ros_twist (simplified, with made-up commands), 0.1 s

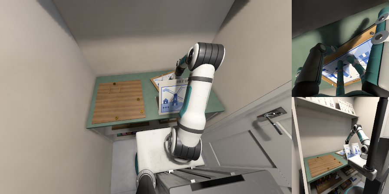R 606 -182 46, 3 1 -100, 95 30 3, 36, tips 0 -26 147, 113 -37 129, 15 22 146, -15 21 147, -112 -36 129. Base. Head -8 56. Camera 13 176 778, 55 -8 -83, -13 -99 0

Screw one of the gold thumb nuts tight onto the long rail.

twist: {linear: {x: -0.002, y: 0.001, z: 0.022}, angular: {x: 0.00, y: 0.00, z: 0.00}}
gripper: {position: 0.036}
thumb: {thumb_x: 0.000, thumb_y: 0.000, thumb_z: 0.000}
index: {index_x: 0.000, index_y: 0.000, index_z: 0.000}
middle: {middle_x: 0.000, middle_y: 0.000, middle_z: 0.000}
ring: {ring_x: 0.000, ring_y: 0.000, ring_z: 0.000}
little: {little_x: 0.000, little_y: 0.000, little_z: 0.000}
cmd_vel: {linear: {x: 0.000, y: 0.000}, angular: {z: 0.00}}
head: {pan: 0.00, tilt: 0.00}
